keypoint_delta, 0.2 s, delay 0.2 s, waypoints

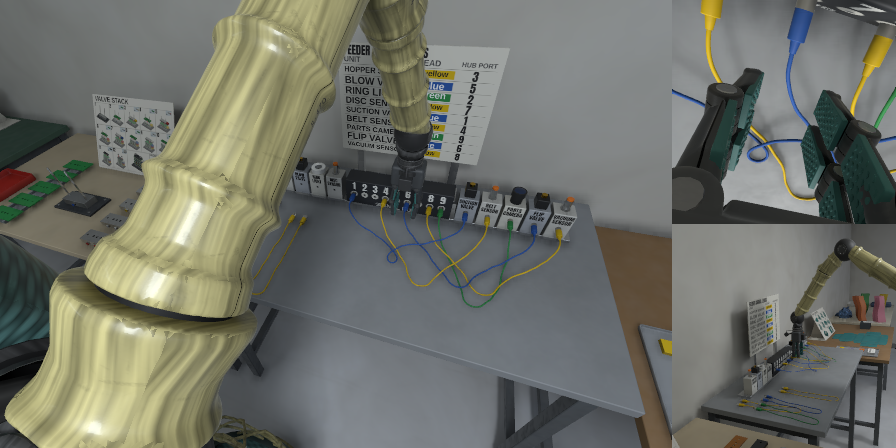R 153 618 679, 0 100 0, 94 0 -35, 42. Base. Camera 722, -5 70 71, 100 7 0

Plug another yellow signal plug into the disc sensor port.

R360500520496500502504500498 B500500500
